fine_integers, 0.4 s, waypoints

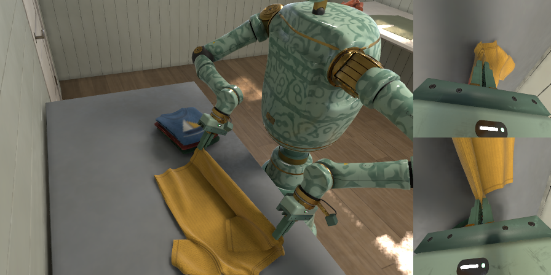R 411 -12 892, 49 11 -86, 85 16 51, 5. L 330 414 888, 49 9 -87, 85 16 50, 3. Base. Camera 739 862 1641, -29 -74 -60, -94 33 5
41123,-1181,89162,17496,21265,5857,473,33021,41396,88772,17570,21169,5693,350,0,0,0

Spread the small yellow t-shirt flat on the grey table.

36686,-1741,86162,17927,20907,5639,654,28584,40837,85772,17842,20877,5590,0,2,-17,1
